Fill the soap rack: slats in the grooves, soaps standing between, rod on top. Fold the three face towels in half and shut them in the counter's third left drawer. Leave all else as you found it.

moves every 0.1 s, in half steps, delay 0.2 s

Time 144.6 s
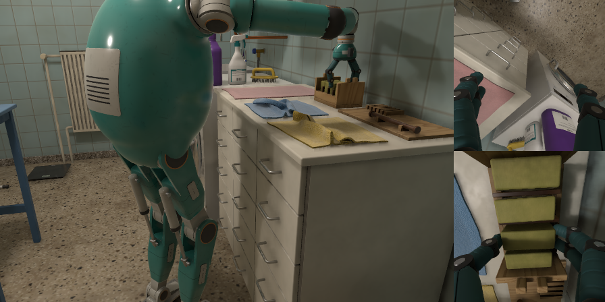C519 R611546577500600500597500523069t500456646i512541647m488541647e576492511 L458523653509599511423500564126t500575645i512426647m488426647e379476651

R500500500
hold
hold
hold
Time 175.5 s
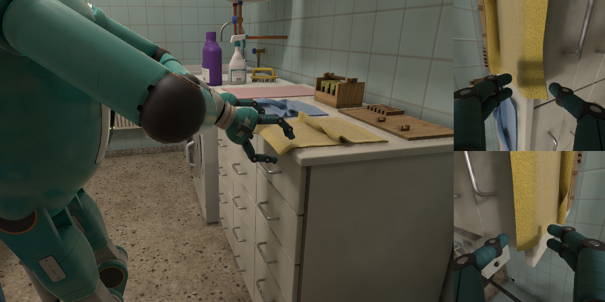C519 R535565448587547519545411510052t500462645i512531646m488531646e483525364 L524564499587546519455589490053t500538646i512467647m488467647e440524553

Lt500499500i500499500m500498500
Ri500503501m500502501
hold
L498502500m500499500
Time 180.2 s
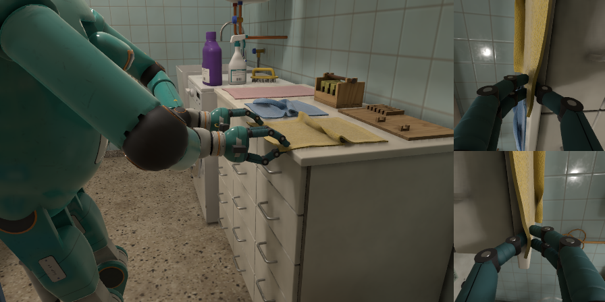C519 R535565448597512521511401503001t500490647i512507648m488508648e477533366 L524564499597512521488599497000t500508646i512492648m488493647e436533550

hold
R487482495497500514500e511482488 L488482497497500512500
R471464491494500525500e517468479 L475464494494500525500e506468526
R467452492493500529500e517464479 L469454493493500529500e510460527
R471454493493502529500e517468488 L469456493493500529500
R475456494494502527500e518468492 L473458494493500529500
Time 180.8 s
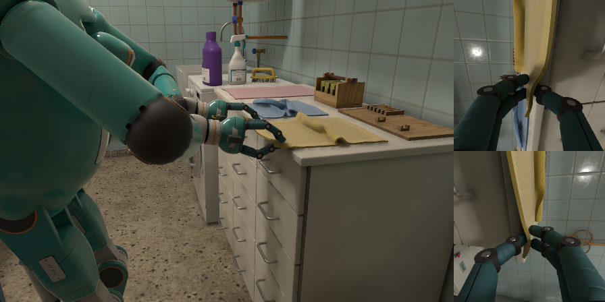C519 R530559447594526521526404506000t500490647i512507648m488508648e480528362 L520558498594526521475597494000t500507646i512492648m488493647e437527554

R475456494494500527500e518466494 L475456494494500527500
R475450494494500527500m500486494e521464499 L475448494494500527500
R477444495493500529500e524460503 L475442494493500529500
R477442495493500529500e523458507 L477440495493500529500
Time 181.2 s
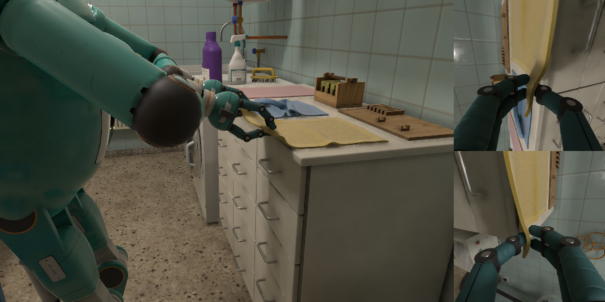C519 R525551446588544519543410510000t500490647i512507648m488507648e483523361 L514550497588544519458590490000t500507646i512492648m488494647e439522556

R479438495493502529500e522456511 L479438495493500529500
R482436496493502529500e523456516 L482438496493500529500
R484436496493500529500e525454518 L486436497493498529500
R486436497493500529500e525446518 L486436497493498531500
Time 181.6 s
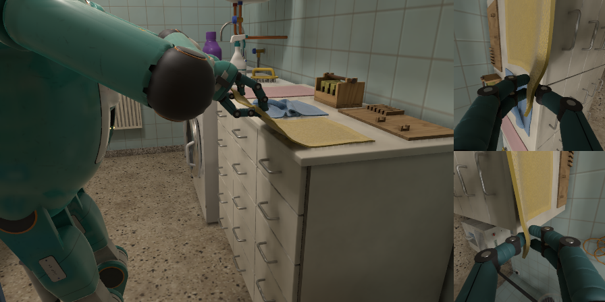C519 R519537445575564516563423514000t500489647i512507648m488507648e489511363 L509536496575564516438577486000t500507646i512493647m488494647e445509558

R488438497494500527500i500488494e524430514 L489438495493500529500e527444492
R492460498496500518500e515446507 L493462496496500518500e515458497
L496488499
hold
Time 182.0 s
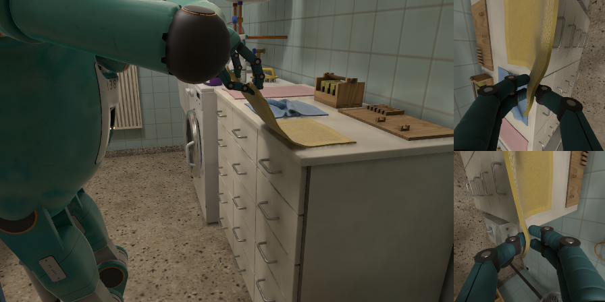C519 R517525444563576514574435517000t500489647i512506647m488507648e493502365 L506524495563577514425564483000t500507646i512493647m488494647e450501557

hold
hold
R500500500
hold
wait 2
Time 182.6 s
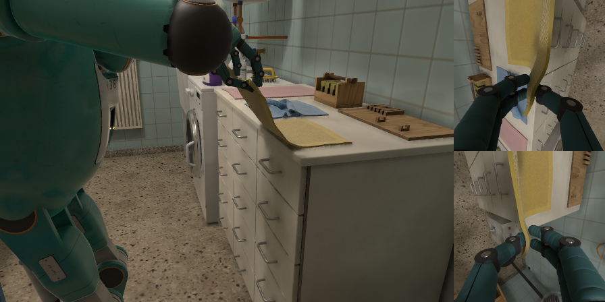C519 R516525444562577514575437517000t500489647i512507647m488507648e493499365 L506524495562578514424563483000t500507646i512493647m488494647e450499556

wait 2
R494496499e502490500 L494496499e502490502
R488492497e504480499 L488492497e501480504
R484488496e504474499 L484488496e501476504
R486490497500500502500e502474498 L486490497e501476504
R498504500499500506500e503474497 L500504500499500504500e499474506
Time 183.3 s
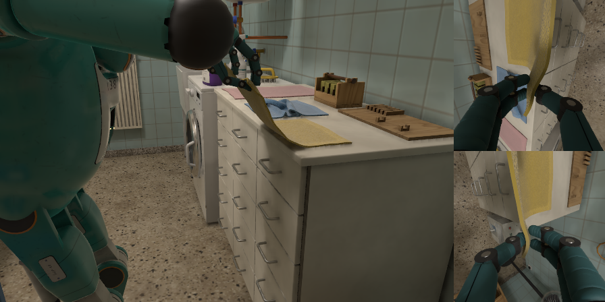C519 R515524444562577514575437517000t500489647i512507647m488507648e494497365 L504523495562578514424563483000t500507646i512493647m488494647e451497557

R514516503498500510500e501476494 L512518503498502510500e499476506
R522524503498500510500e501488496 L519524506497500512500e499488504
R519522504498500510500 L519520504498500510500
R510514502 L512514503
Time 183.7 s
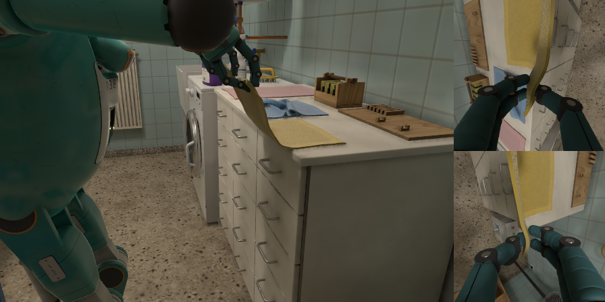C519 R515526444558580513578440517000t500489647i512506647m488507648e494492364 L505525495558580513422560483000t500507646i512493647m488494647e451492558

hold
R500500500 L498500500500500500500
hold
hold
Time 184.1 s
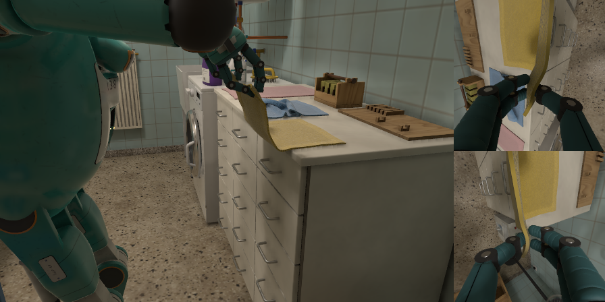C519 R517528444555582512580443518000t500489647i512506647m488507648e494492364 L507527495556582512420557482000t500507646i512493647m488494647e451492558

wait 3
B501500500
B508501500
B521501500
B536502500
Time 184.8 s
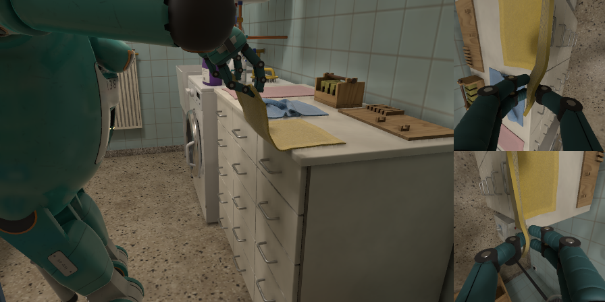C519 R517528444556582512580443518000t500489647i512506647m488507648e495492364 L507527495556582512420557482000t500507646i512493647m488494647e451492558

B548503500
B556503500
B557503500
B550503500
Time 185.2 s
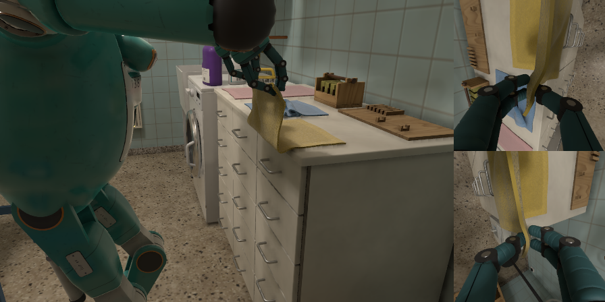C519 R533528449556582512580443518000t500489647i512506647m488507648e507492368 L523527500556582512420557482000t500507646i512493647m488494647e464492562

B540503499
B525502499
B510500500
hold
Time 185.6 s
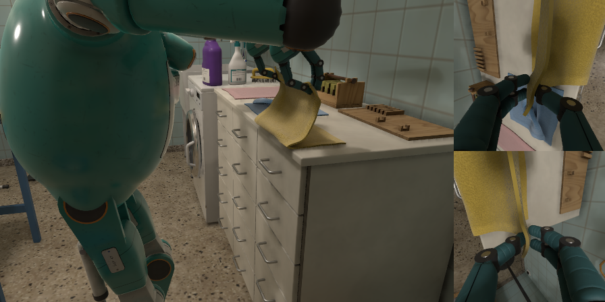C519 R553529454555582512581443518000t500489647i512506647m488507648e528492374 L543528505555582512420557482000t500507646i512493647m488494647e485492567

hold
hold
hold
hold
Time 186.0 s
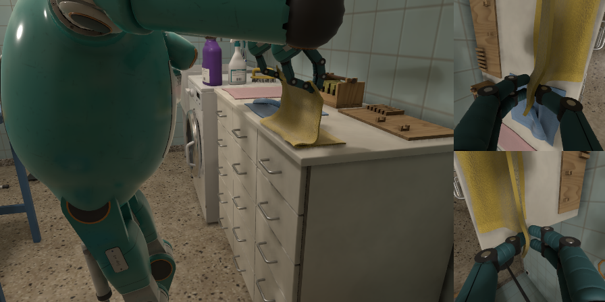C519 R553528454556582512580443518000t500489647i512506647m488507648e531492374 L543527505556582512420557482000t500507646i512493647m488494647e487492568

hold
hold
L500500500
hold
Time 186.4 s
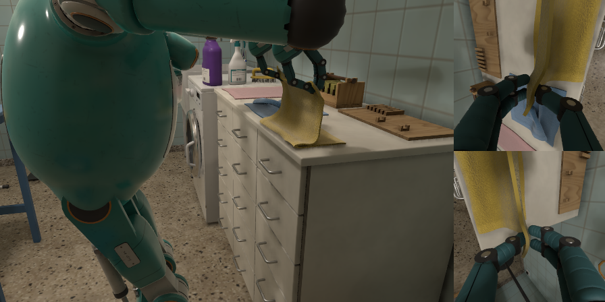C519 R553528454556582512580443518000t500489647i512506647m488507648e531492374 L543527505556582512420557482000t500507646i512493647m488494647e487492568

L500500500
hold
R502502500500500502500 L502500500500500502500
R510510502497500512500 L510510502497500512500
R516520504495500521500 L518520504495500521500
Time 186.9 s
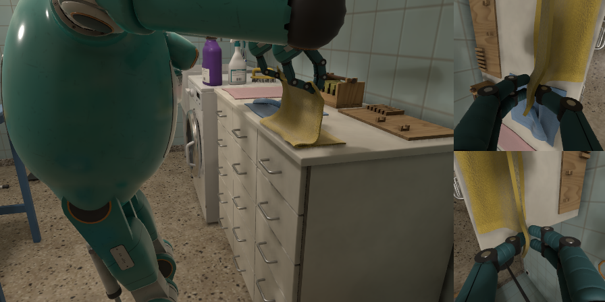C519 R554528454555582512580443518000t500489647i512506647m488507648e531492374 L543527505555582512420557482000t500507646i512493647m488494647e487492568

R522526503494500527500 L520524503494500527500
R522528503494500527500 L522526503493500529500
R523532505493500529500 L523532505493500531500
R525538506492500535500 L525538508492500533500
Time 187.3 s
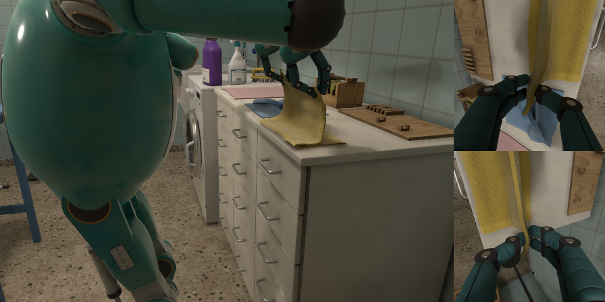C519 R556532455544589509587455519000t500489647i512506647m488507648e531493376 L546531506544589510413545481000t500507646i512493647m488494647e489493566

R527540506492500537500 L525540506492500535500
R527538506492500535500 L525540506492500537500
R523540505492500535500 L523542505492500537500
R520544503492500535500 L519544504492500535500
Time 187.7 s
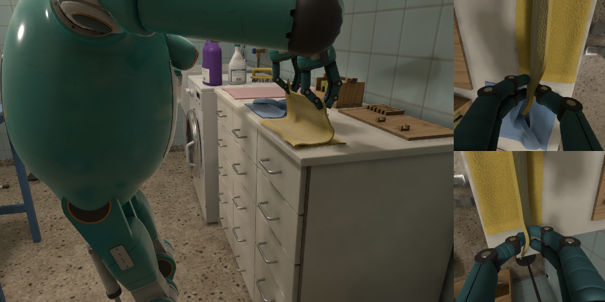C519 R562541456517598504596483521000t500489647i512506647m488507648e533496384 L551540507517598504404518479000t500508646i512493647m488494647e494496559

R520546503492500535500 L518544504492500533500
R518540504493500529500 L518538504491500529500
R510522502496500518500 L510524502494500517500
L502508502499500506500
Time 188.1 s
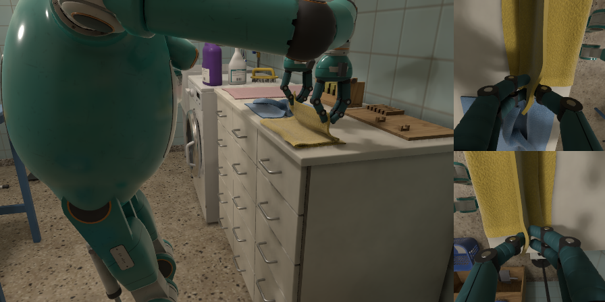C519 R565549456493600499597507522000t500489647i512506647m488507648e533498392 L555548507494600499403494479000t500508646i512493647m488494647e498498552

hold
hold
R500502498498502500500
hold
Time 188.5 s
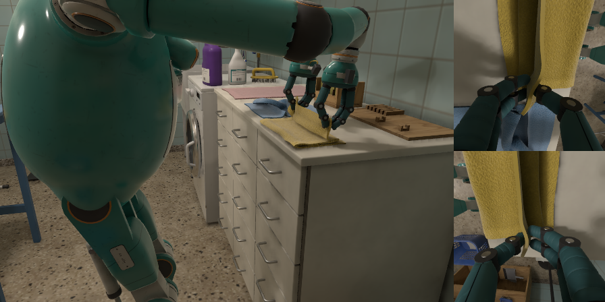C519 R566552457485599497596515522000t500489647i512506647m488507648e533498397 L556551508486599497403485479000t500508646i512493647m488494647e500498548

hold
hold
R498496500500500498500 L498494500
R484470496502500492500 L484470496502500492500
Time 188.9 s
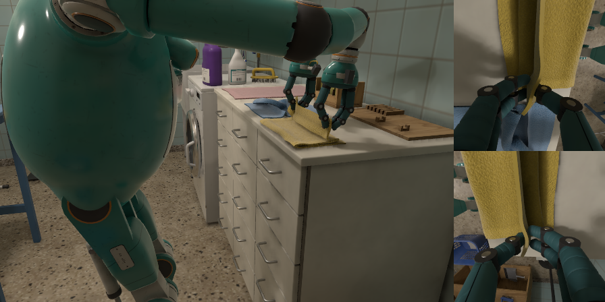C519 R566552457486599497597515521000t500489647i512506647m488507648e533498397 L556551508486599497403485479000t500508646i512493647m488494647e500498548

R469442493504500484500 L469442493504500484500
R459426491506500481500e501468449 L461426491504500481500e479460546
R457426492506500481500e503454451 L459426491504500481500e480444545
R455428490504500482500e502446457 L455428490504500481500e481446539
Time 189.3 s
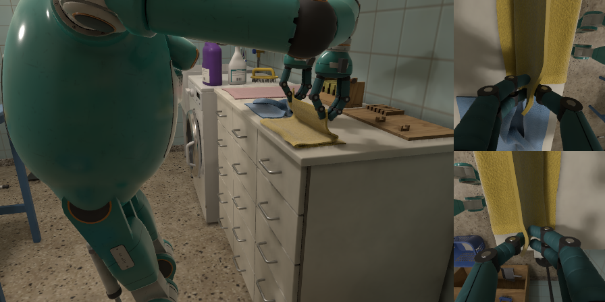C519 R562544456494600498598506521000t500489647i512506647m488507648e533496392 L551543507494600498403493479000t500508646i512493647m488494647e498497553

R449432488504500482500e498454463 L449432488504500482500e480456532
R445430487504500482500e496452464 L447430488504500482500e479444530
R445432487504500481500e495440468 L447430488504500481500e480440526
R442438487505500479500e492444472 L443438487505500479500e481452522
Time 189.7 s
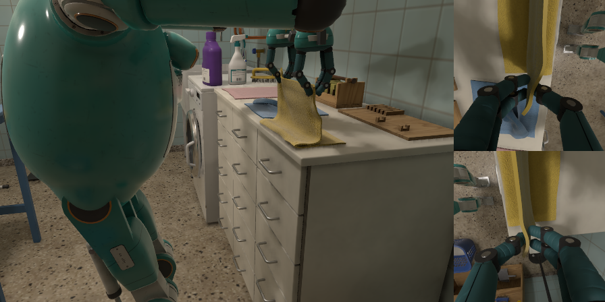C519 R552529454508600502597491521000t500489647i512506647m488507648e533486382 L542527505508600502403509479000t500508646i512493647m488494647e493486562

R440450486505500479500e493460476 L440450486505500479500
R447484488 L445484487503500486500
R455522490501500496500 L455520490
R459540491 L461540491
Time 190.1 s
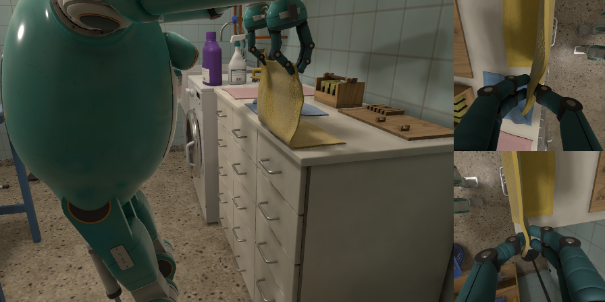C519 R539517451525597505595475521000t500489647i512506647m488508648e532475375 L528516502525597505406526479000t500507646i512493647m488494647e488475567

R466542494499500504500 L467540492499500504500
R500544502497500514500 L498544500497500512500
R537548508495500521500 L535548508495500521500
R559550511494500525500 L557552513494500527500
